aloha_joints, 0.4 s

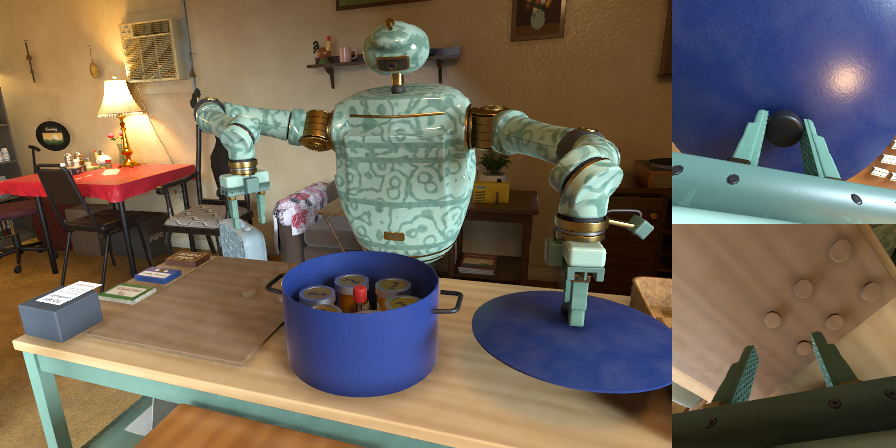R joints 132 66 -123 125 128 -96 26, 407 -301 971, 0 0 -100, -84 54 0, 58. L joints 93 42 -80 52 118 -111 -39, 625 408 930, 1 1 -100, 100 9 1, 35. Torso joints 279. Base. Camera 1365 323 1282, -89 -36 -28, -36 93 -5
[1.631, 0.725, -1.394, 0.910, 2.060, -1.938, -0.674, 0.32, 2.299, 1.154, -2.139, 2.179, 2.226, -1.681, 0.456, 0.53, 0.279, 0.000, 0.000, 0.000]

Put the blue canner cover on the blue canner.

[1.781, 0.696, -1.427, 1.053, 2.236, -2.132, -0.392, 0.20, 2.299, 1.156, -2.139, 2.180, 2.225, -1.680, 0.455, 0.53, 0.279, 0.000, 0.000, 0.000]
